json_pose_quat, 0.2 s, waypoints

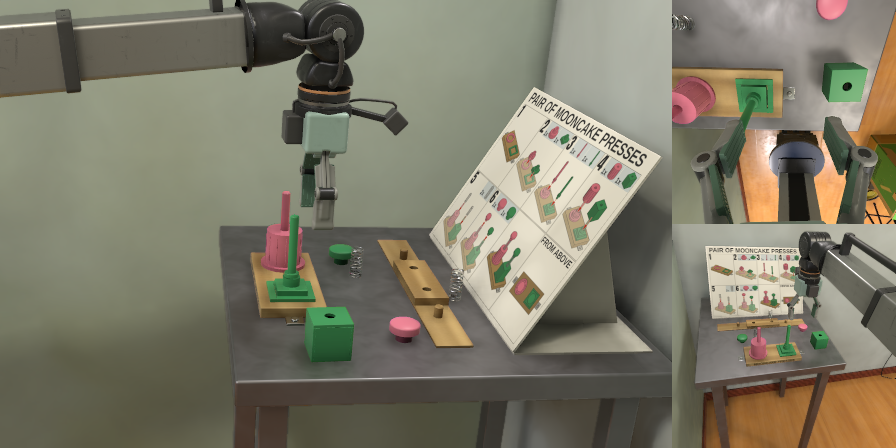R 833 106 151, 0 1 -100, 5 -100 -1, 74. Camera 664 -943 512, 17 93 -33, 98 -16 7
{"arm": {"position": [0.833, 0.106, 0.151], "rotation": [0.004, -1.000, -0.027, 0.001], "gripper": 0.074}}

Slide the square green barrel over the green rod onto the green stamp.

{"arm": {"position": [0.839, 0.056, 0.116], "rotation": [0.000, -1.000, -0.023, -0.002]}}
